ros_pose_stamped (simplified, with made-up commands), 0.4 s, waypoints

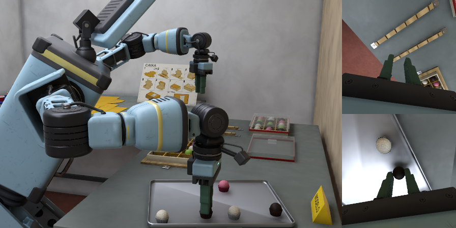R 435 -527 34, 0 0 -100, -41 -91 -1, 27. L 590 305 172, 0 0 -100, 35 -94 0, 25. Base. Camera 221 -1430 458, 14 97 -22, 99 -14 1
right_pose: {position: {x: 0.4350, y: -0.5274, z: 0.0335}, orientation: {x: -0.978, y: 0.207, z: -0.002, w: 0.003}}
right_gripper: {position: 0.0265}
left_pose: {position: {x: 0.5902, y: 0.3046, z: 0.1716}, orientation: {x: -0.984, y: -0.179, z: 0.002, w: 0.000}}
left_gripper: {position: 0.0253}
base: {forward: 0.0000, left: 0.0000, turn_left: 0.000}

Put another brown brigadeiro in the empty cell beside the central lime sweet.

right_pose: {position: {x: 0.4345, y: -0.5113, z: 0.0698}, orientation: {x: -0.978, y: 0.207, z: -0.001, w: 0.003}}
right_gripper: {position: 0.0253}
left_pose: {position: {x: 0.5902, y: 0.3045, z: 0.1715}, orientation: {x: -0.984, y: -0.180, z: 0.002, w: 0.001}}
